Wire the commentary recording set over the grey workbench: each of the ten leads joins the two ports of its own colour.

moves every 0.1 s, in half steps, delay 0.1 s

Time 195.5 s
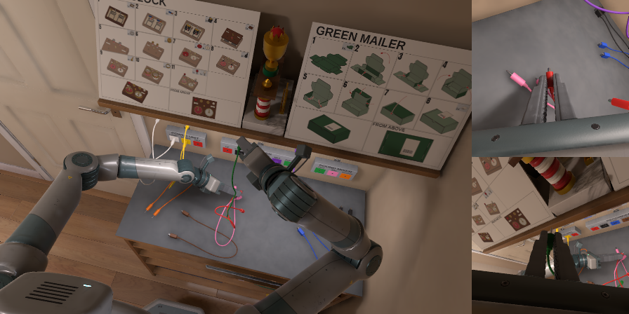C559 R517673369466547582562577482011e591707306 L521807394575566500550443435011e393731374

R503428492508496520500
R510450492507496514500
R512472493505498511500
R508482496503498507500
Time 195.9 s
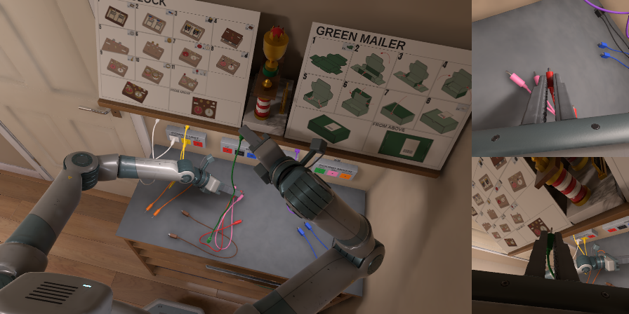C559 R518663368460540582554583486011e591706305 L521807394575566500550443435011e393731374

hold
R498494496
hold
hold
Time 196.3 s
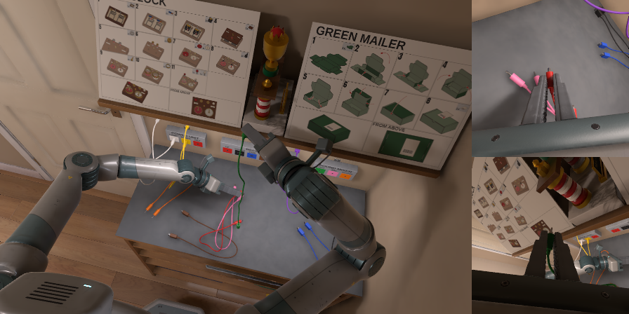C559 R519662368459539582553584487011e592706305 L521807394575566500550443435011e393731374

hold
hold
hold
hold
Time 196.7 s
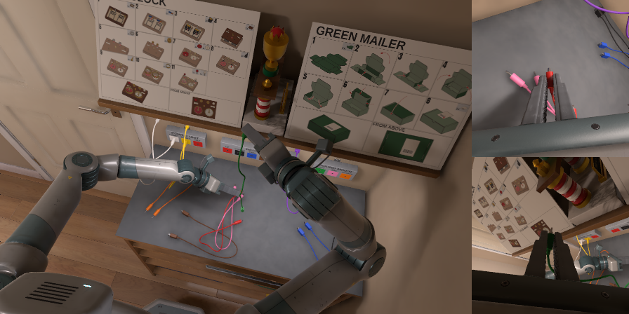C559 R519662368459539582553584487011e592706305 L521807394575566500550443435011e393731374

R494498498
hold
hold
R497498498
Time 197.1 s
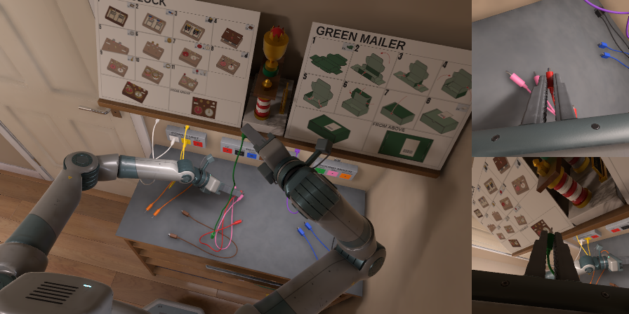C559 R519662368459539582553584487011e592706305 L521807394575566500550443435011e393731374

hold
hold
hold
hold
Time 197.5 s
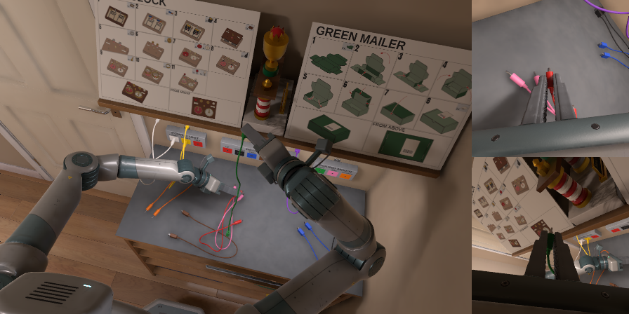C559 R519662368459539582553584487011e592706305 L521807394575566500550443435011e393731374

hold
hold
hold
hold
